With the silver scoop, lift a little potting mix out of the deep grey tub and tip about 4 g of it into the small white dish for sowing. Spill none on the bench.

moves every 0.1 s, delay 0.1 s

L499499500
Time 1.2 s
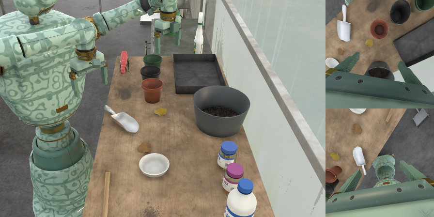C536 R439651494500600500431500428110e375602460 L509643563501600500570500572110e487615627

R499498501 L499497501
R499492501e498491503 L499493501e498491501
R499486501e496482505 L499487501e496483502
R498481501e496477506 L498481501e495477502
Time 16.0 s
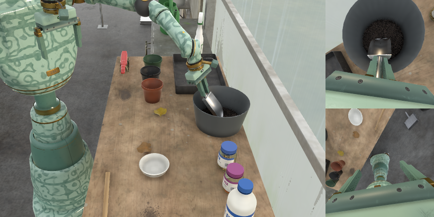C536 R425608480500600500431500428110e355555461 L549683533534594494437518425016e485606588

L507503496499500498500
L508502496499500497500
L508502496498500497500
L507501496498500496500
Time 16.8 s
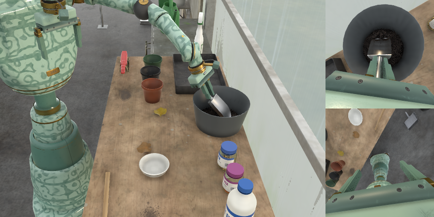C536 R425608480500600500431500428110e355555461 L554684530544589489439521424016e483608586

L498489502495500491500
L496488503494500491500
L495489503493500489500e506494525
L496489503493500487500e504500525
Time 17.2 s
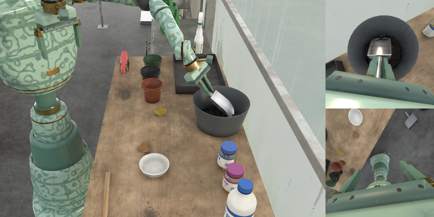C536 R425608480500600500431500428110e355555461 L553679531556581482442523422016e487601594

L496490502492500486500e502502523
L495490502492501485500e501504521
L493490503492501485500e501507518
L493485504492500486500
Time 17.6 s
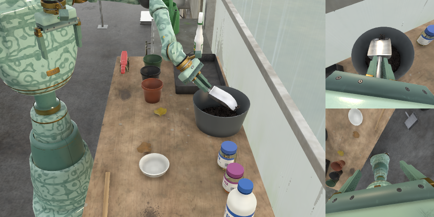C536 R425608480500600500431500428110e355555461 L551675532572564473447525419016e488602604

L493482504492500487500
L493481503494500489500
L494482503496500491500
L495486502497500494500
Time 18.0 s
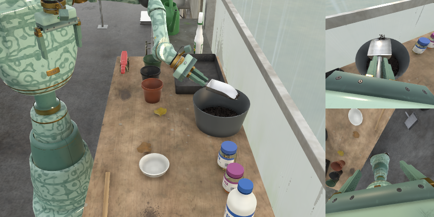C536 R425608480500600500431500428110e355555461 L548668534582547467452526416016e488604612

L497491502498500497500
L498496501
L499498501500500499500
hold
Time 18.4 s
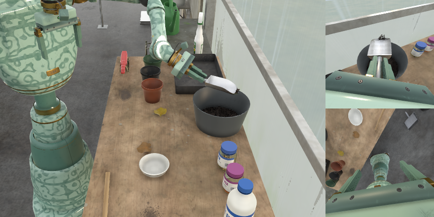C536 R425608480500600500431500428110e355555461 L547665534584543466453526416016e487604615

L500500500
hold
hold
L495499498500501500500
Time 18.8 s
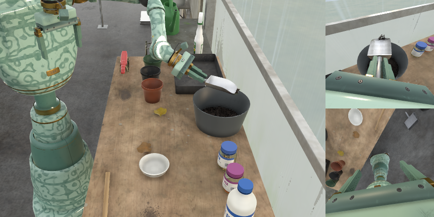C536 R425608480500600500431500428110e355555461 L547665534584543466453526416016e487604615

L490499494500502500500
L482498489500503500500
L475498484499504500500
L470497480499506500500
